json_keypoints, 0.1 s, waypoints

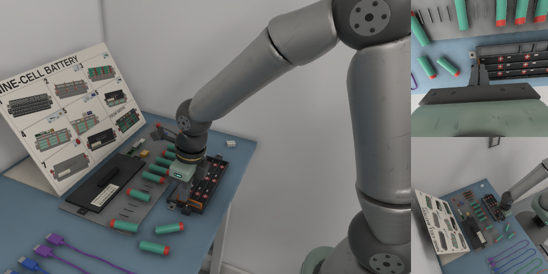R 447 -63 843, 6 0 -100, 0 -100 0, 2. Camera 229 459 1379, 27 -80 -54, -93 -37 8
{"arm": {"points": [440.2, -62.6, 962.7, 447.1, -51.8, 842.9, 447.2, -73.4, 842.9]}}

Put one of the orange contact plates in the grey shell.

{"arm": {"points": [439.1, -61.2, 961.6, 446.1, -51.3, 841.9, 446.2, -71.3, 841.9]}}
